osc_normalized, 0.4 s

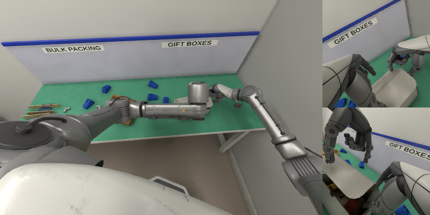R 697 -62 99, -1 47 -88, 52 76 39, 23, tips 14 24 134, 17 80 135, 7 47 78, -11 44 69. L 625 0 156, 17 -13 -98, -94 -31 -12, 51, tips 11 -5 134, 16 -97 135, 7 -47 80, -11 -43 71. Base. Head 20 54. Camera 125 24 700, 55 20 -81, 34 -94 0

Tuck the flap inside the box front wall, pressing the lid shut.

[0.011, -0.014, 0.021, 0.000, 0.000, 0.000, 0.51, -0.008, -0.018, 0.005, -0.006, 0.018, 0.007, 0.000, 0.000, 0.000, 0.000, 0.000, 0.000, 0.010, -0.010, -0.123, -0.026, 0.076, 0.047, 0.01, 0.000, 0.000, 0.000, 0.000, 0.000, 0.000, 0.000, 0.000, 0.000, 0.000, 0.000, 0.000, 0.000, 0.000, 0.000, 0.000, 0.000]
